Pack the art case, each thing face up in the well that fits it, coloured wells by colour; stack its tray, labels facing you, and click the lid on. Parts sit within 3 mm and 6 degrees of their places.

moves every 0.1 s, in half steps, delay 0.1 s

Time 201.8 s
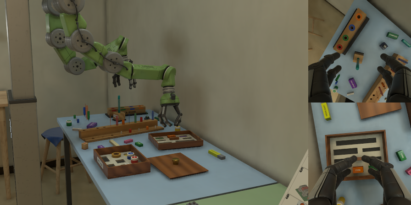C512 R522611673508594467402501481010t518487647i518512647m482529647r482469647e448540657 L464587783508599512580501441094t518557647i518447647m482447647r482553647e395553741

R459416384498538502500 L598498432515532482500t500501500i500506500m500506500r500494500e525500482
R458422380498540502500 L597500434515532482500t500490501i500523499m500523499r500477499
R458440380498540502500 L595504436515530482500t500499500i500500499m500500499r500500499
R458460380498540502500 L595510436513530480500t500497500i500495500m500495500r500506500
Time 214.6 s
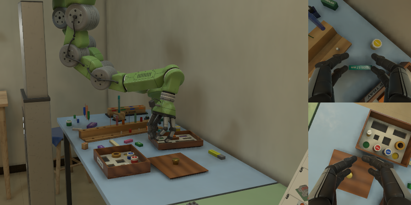C512 R506607597476594476429500570010t518487647i518513647m482529647r482469647e448553639 L517624712521586546592499460065t518541647i518460647m482459647r482541647e435556716

L534472578498514502500m500497500r500503500
L537490599496518501500
L531496610495522503500
L521498613495522503500
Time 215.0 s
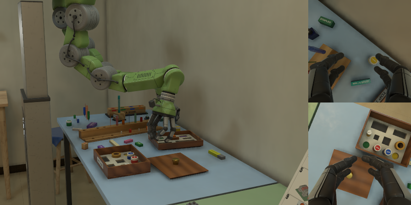C512 R506607597476594476429500570010t518487647i518513647m482529647r482469647e448553639 L524620730525587542586500450076t518546647i518454647m482454647r482547647e434559726

L506498614496522501500
L494498614498522502500
L480498616498522502500
L470498613498522502500
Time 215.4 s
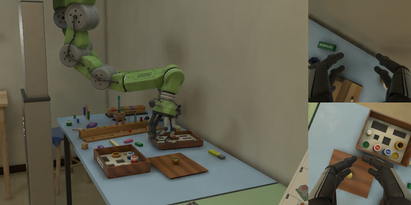C512 R506607597476594476429500570010t518487647i518513647m482529647r482469647e448553639 L525620757530589533575500434076t518546647i518454647m482454647r482547647e429563738

L462498599497520504500
L463498581497516504500
L474500553500510502500
L486500526
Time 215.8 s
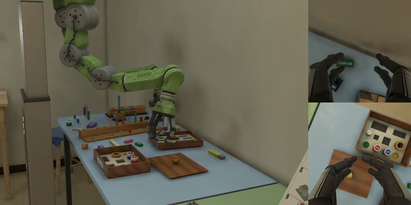C512 R506607597476594476429500570010t518487647i518513647m482529647r482469647e448553639 L518620774531591528567500426076t518546647i518454647m482454647r482546647e422566744

L493498509
L495498503500500500500
hold
hold
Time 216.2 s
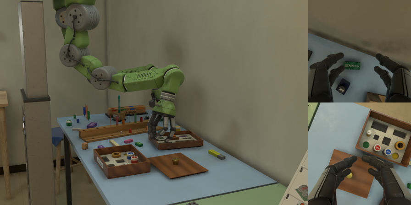C512 R506607597476594476429500570010t518487647i518513647m482529647r482469647e448553639 L518620776532591528566500425076t518546647i518454647m482454647r482546647e422566745

hold
Lt500480500i500515500m500488500r500484500
Lt500480501i500512501m500492500r500486500
Lt500480500i500511501m500493500r500486500
Lt500482499i500510501m500495501r500488500
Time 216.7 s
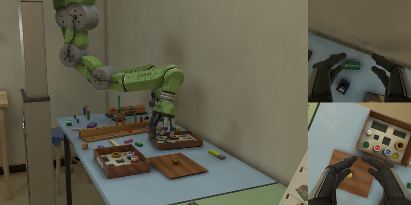C512 R506607597476594476429500570010t518487647i518513647m482529647r482469647e448553639 L518620776531591528566500425045t518526648i518465648m482446647r482533647e422566745

Li500511501r500488500
Li500511500m500495500r500489499
Li500512499m500494500
Lt500499500i500512499m500494500
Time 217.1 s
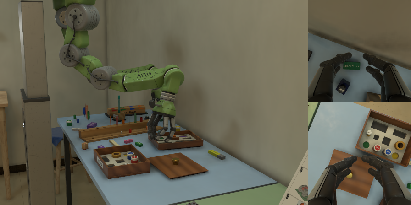C512 R506607597476594476429500570010t518487647i518513647m482529647r482469647e448553639 L518620776531591528566500425022t518514647i518476648m482440648r482522647e422566745

Li500509499m500495500r500499500
Li500506499m500495499
Lm500494499
hold
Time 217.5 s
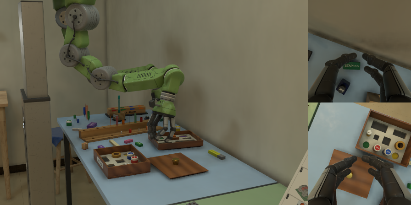C512 R506607597476594476429500570010t518487647i518513647m482529647r482469647e448553639 L518620776531591528566500425011t518513647i518486647m482433648r482520646e422566745

L498500500m500495500
L498508500m500495499
L498518498500502500500
L498536498
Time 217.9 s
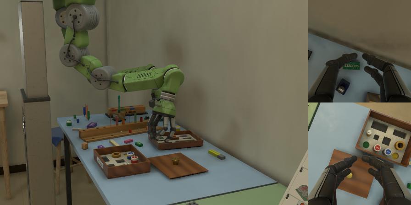C512 R506607597476594476429500570010t518487647i518513647m482529647r482469647e448553639 L518622775531591528566500425010t518513647i518487647m482426646r482520647e422566745

L498550498500502500500
L498544498
L498524500
L496510499
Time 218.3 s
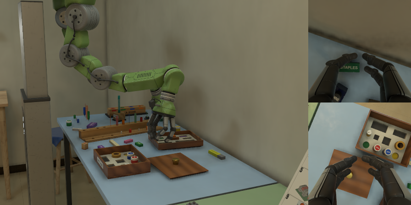C512 R506607597476594476429500570010t518487647i518513647m482529647r482469647e448553639 L518631775531591528565501424010t518513647i518487647m482425646r482520647e422566744

hold
hold
L498500502
hold
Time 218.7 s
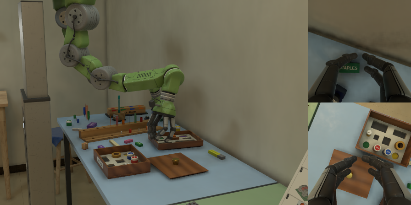C512 R506607597476594476429500570010t518487647i518513647m482529647r482469647e448553639 L518631775532591528565500424010t518513647i518487647m482425646r482520647e422566744

Lm500502500r500491500
Lm500504500
Lr500490499
Lm500505501r500492499
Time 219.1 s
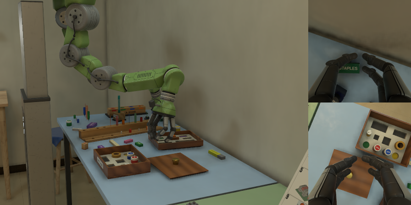C512 R506607597476594476429500570010t518487647i518513647m482529647r482469647e448553639 L518631775532591528565500424010t518513647i518487647m482429646r482512646e422566744

Lm500506501
Lm500506501
Lm500506500
Lm500506500r500498499
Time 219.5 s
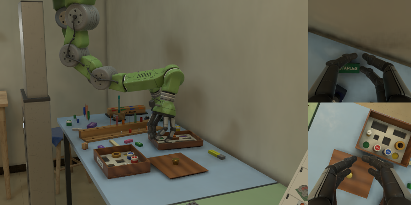C512 R506607597476594476429500570010t518487647i518513647m482529647r482469647e448553639 L518631775532591528565500424010t518513647i518487647m482434647r482508646e422566744

Lm500506500r500496498
Lm500509501r500495497
Lm500512502r500493497
Lm500513502r500491496
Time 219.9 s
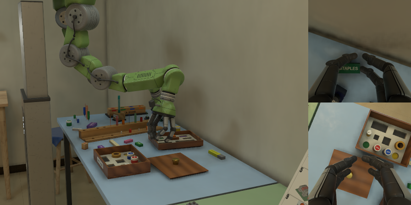C512 R506607597476594476429500570010t518487647i518513647m482529647r482469647e448553639 L518631775532591528565500424010t518513647i518487647m482437646r482508646e422566744

Lr500490496
L498496500
L501492494
L503486482500502498500
L511466455502506498500
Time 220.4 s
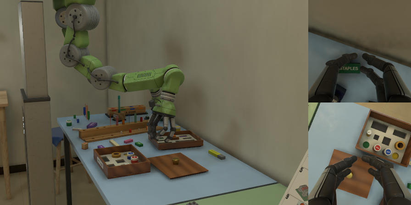C512 R506607597476594476429500570010t518487647i518513647m482529647r482469647e448553639 L518630773532591528565500424010t518513647i518487647m482437646r482508646e422566744

L518446426502508498500
L521430402504510499500
L518428387504512499500
L513442381505514497500
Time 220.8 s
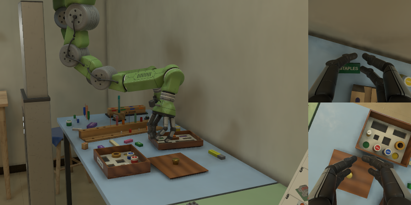C512 R506607597476594476429500570010t518487647i518513647m482529647r482469647e448553639 L523616753535589528559502419010t518513647i518487647m482437646r482508646e423565738

L504462381505514497500
L494482384504512499500
L488492385504512499500
L480498385503512496500
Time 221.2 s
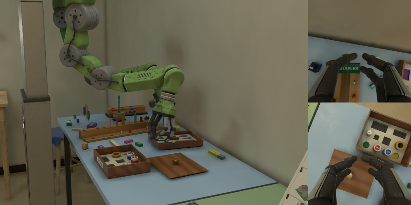C512 R506607597476594476429500570010t518487647i518513647m482529647r482469647e448553639 L522611724540587528550504414010t518513647i518487647m482437646r482508646e423564729

L472500384503514496500
L461500385503514496500
L455498390503512496500
L454498404503512496500
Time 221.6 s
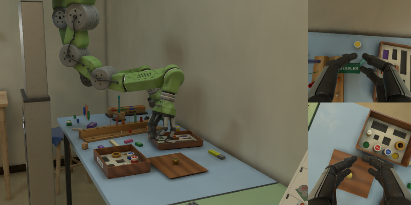C512 R506607597476594476429500570010t518487647i518513647m482529647r482469647e448553639 L516611703545586526543505410010t518513647i518487647m482437646r482508646e419565722

L458500420502510498500
L469500451502506498500
L483498477
L491500493
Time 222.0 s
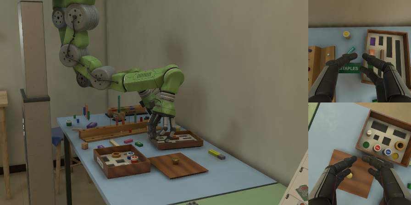C512 R506607597476594476429500570010t518487647i518513647m482529647r482469647e448553639 L509611690547584526539507408010t518513647i518487647m482437646r482508646e416565718

hold
hold
hold
hold
B496497500
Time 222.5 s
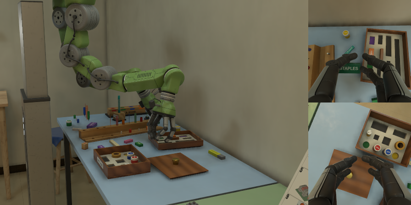C512 R506607597476594476429500570010t518487647i518513647m482529647r482469647e448553639 L509612690547584526539506408010t518513647i518487647m482437646r482508646e416565718

B489492500
B481486500
B473481500
B466476500
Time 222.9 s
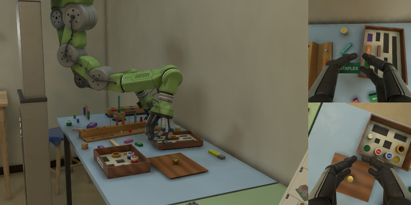C512 R501607590476594475429500570010t518487647i518513647m482529647r482469647e443553631 L505612683547585525539506408010t518513647i518487647m482437646r482508646e411565710

B459471500
B454468500
L500498500 B450465500
B447463500
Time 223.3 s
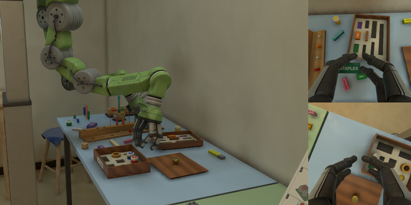C512 R488607570476594476429500570010t518487647i518513647m482529647r482469647e431553611 L492611663547584526539506408010t518513647i518487647m482437646r482508646e399565690

B444461500
B443460500
B444461500
B445461500
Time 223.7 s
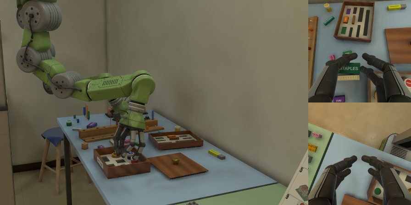C512 R472607544476594476429500570010t518487647i518513647m482529647r482469647e415553586 L476611637547584526539506408010t518513647i518487647m482437646r482508646e383565665

B448463499
B451466499
B456469500
B462473500
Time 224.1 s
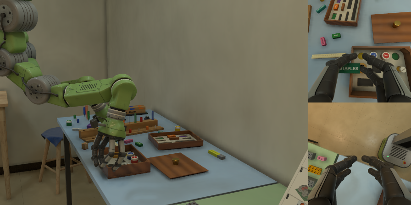C512 R458607522476594476429500570010t518487647i518513647m482529647r482469647e401553564 L462611615547584526539506408010t518513647i518487647m482437646r482508646e369565644

B468477500
B475483500
B483488500
B491494500
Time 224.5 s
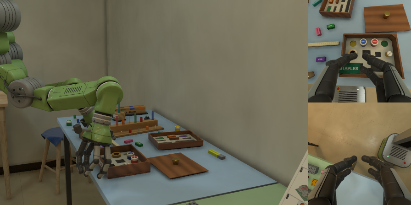C512 R451607510477594476429500570010t518487647i518513647m482529647r482469647e393553553 L454611603547584526539506408010t518513647i518487647m482437646r482508646e362565632

hold
hold
hold
hold
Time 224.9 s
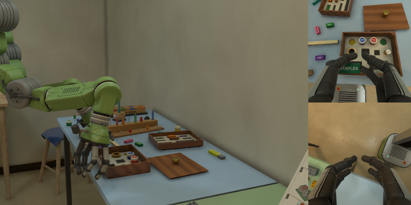C512 R451607511476594476429500570010t518487647i518513647m482529647r482469647e393553552 L455612604547585525539506408010t518513647i518487647m482437646r482508646e361565631

hold
hold
hold
hold
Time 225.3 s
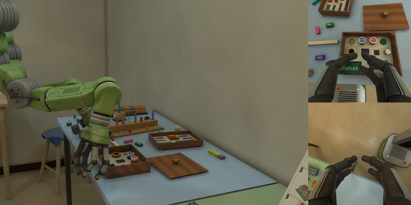C512 R451607510476594476429500570010t518487647i518513647m482529647r482469647e393553552 L454611603547584526539506408010t518513647i518487647m482437646r482508646e361565631

hold
L510508504
L519518505
L516520504
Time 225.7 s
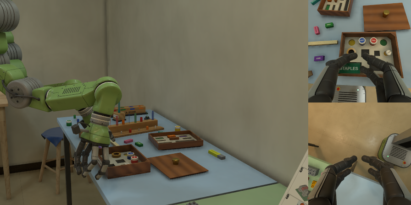C512 R451607510476594476429500570010t518487647i518513647m482529647r482469647e393553552 L457614604547585526539506408010t518513647i518487647m482437646r482508646e363565631

L504518503
L498512502
hold
hold
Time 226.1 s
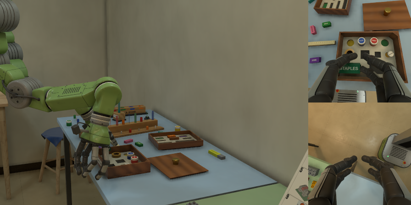C512 R451607510476594476429500570010t518487647i518513647m482529647r482469647e393553552 L457617604547584526539506408010t518513647i518487647m482437646r482508646e363565631

hold
hold
L496502499
L494508499
L494520501498502500500
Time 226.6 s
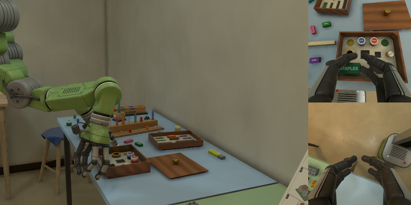C512 R451607510476594476429500570010t518487647i518513647m482529647r482469647e393553552 L457617604547584526539506408010t518513647i518487647m482437646r482508646e363565631

L493532503
L493538503
L494538501
L496526499
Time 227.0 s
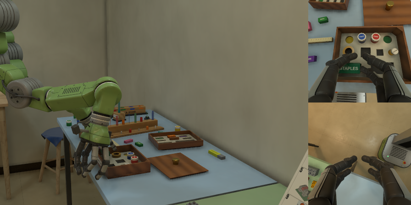C512 R451607510476594476429500570010t518487647i518513647m482529647r482469647e393553552 L456624604547585525538506408010t518513647i518487647m482437646r482508646e363565631

L498514500
L496506499
L494500497
L495498495
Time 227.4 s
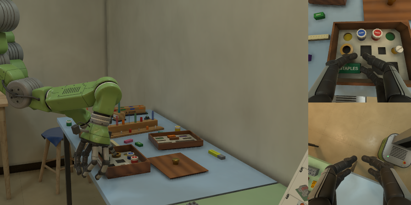C512 R451607510476594476429500570010t518487647i518513647m482529647r482469647e393553552 L456628604547585525538506408010t518513647i518487647m482437646r482508646e363566631

L497498495
L498500498498502502500
L500502502493502505500
L501502504493500507500
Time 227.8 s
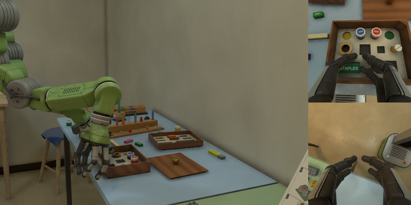C512 R451607510476594476429500570010t518487647i518513647m482529647r482469647e393553552 L456628603547585523537505407010t518513647i518487647m482437646r482507646e363565631

L501502506493500505500
hold
hold
hold
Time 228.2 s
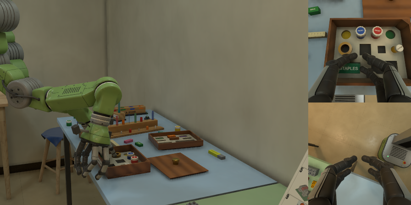C512 R451607510476594476429500570010t518487647i518513647m482529647r482469647e393553552 L456628603544588520537502407010t518513647i518487647m482437646r482508646e363565632

hold
Lm500495500r500508500
Lm500496500r500507499
Lr500507499
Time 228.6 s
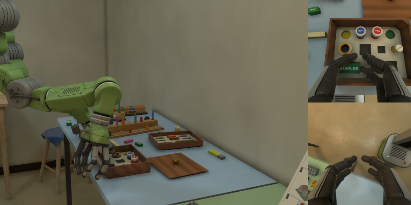C512 R451607510476594476429500570010t518487647i518513647m482529647r482469647e393553552 L456628603544588520537502407010t518513647i518487647m482434647r482512645e363565632

Lm500498500r500504500
Lm500499500r500500501
hold
Lm500501500r500498501
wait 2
L498494502
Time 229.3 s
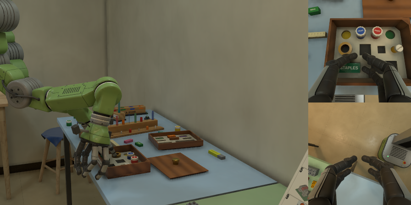C512 R451607510476594476429500570010t518487647i518513647m482529647r482469647e393553552 L456628603544588520537502407010t518513647i518487647m482433646r482513646e363565632

L498484502
L497464504500498502500
L495450509500494502500
L489448529500484500500
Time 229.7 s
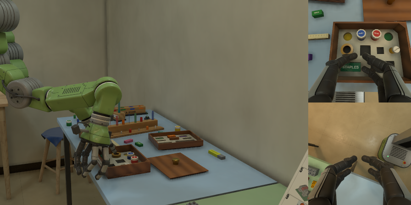C512 R451607510476594476429500570010t518487647i518513647m482529647r482469647e393553552 L456622604543588520539502408010t518513647i518487647m482433646r482513646e363565632

L480458553500470500500
L471476583500454500500
L466490604500440502500
L462498615500434502500
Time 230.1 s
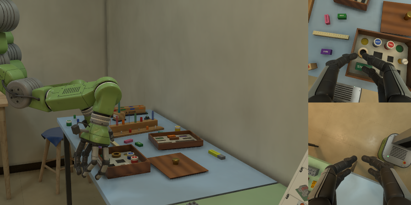C512 R451607510476594476429500570010t518487647i518513647m482529647r482469647e393553552 L450616624532588533570502428010t518513647i518487647m482433646r482513646e361567637

L461500617500432500500
L459502619500432500500
L459500621500432502500
L461500621500430502500
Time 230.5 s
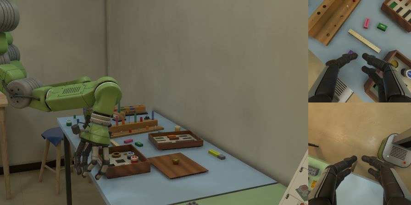C512 R451607510476594476429500570010t518487647i518513647m482529647r482469647e393553552 L442616646516589543593501464010t518513647i518487647m482433646r482513646e359568643

L461500621500430500500
L461500621500432500500
L461500621500432500500
L461500623500432500500
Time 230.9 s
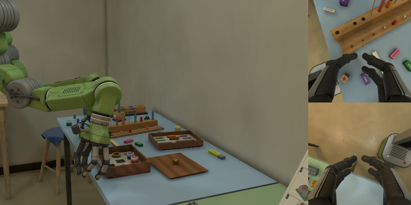C512 R451607510476594476429500570010t518487647i518513647m482529647r482469647e393553552 L433616671493590544599501513010t518513647i518487647m482433646r482513646e361567650

L461498623500432500500
L461498623500432500500
L461500623500432500500
L459500623500432500500
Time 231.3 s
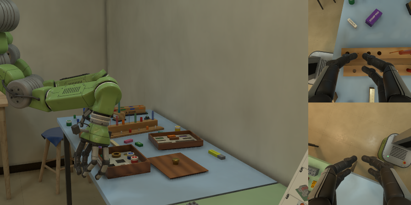C512 R451607510476594476429500570010t518487647i518513647m482529647r482469647e393553552 L425616697473590534580501560010t518513647i518487647m482433646r482513646e366565659

L459498623502434498500
L459498621502434498500
L461500619500436498500
L463506606500444498500
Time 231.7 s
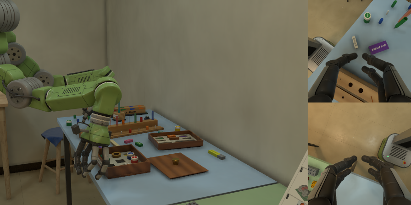C512 R451607510476594476429500570010t518487647i518513647m482529647r482469647e393553552 L416617723461591517542501591010t518513647i518487647m482433646r482513646e373559674

L468510586502454498500
L479512555502470500500
L490512527500484498500
L497508508502494498500
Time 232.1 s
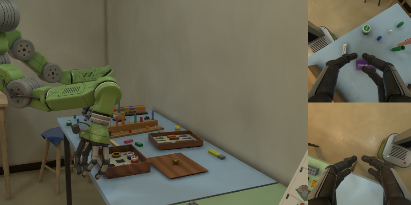C512 R451607511476594476429500570010t518487647i518513647m482529647r482469647e393553552 L411620736458591507518501598010t518513647i518487647m482433646r482513646e376553685

L498504502
hold
hold
hold
hold
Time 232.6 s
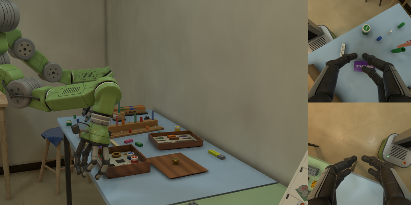C512 R451607510476594476429500570010t518487647i518513647m482529647r482469647e393553552 L411620736459591508518500598010t518513647i518487647m482433646r482513646e376553685

hold
L498498498
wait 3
Lm500511502r500510500
Lm500518503r500516503
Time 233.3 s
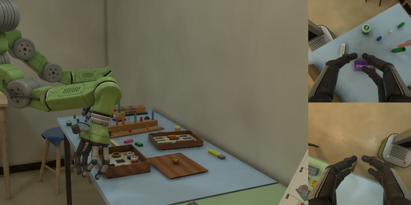C512 R451607510476594476429500570010t518487647i518513647m482529647r482469647e393553552 L411620736459591508518500598010t518513647i518487647m482433647r482513646e376554685

Lm500518503r500517504
Lm500518502r500517503
Lm500515500r500518501
Lm500511499r500518500
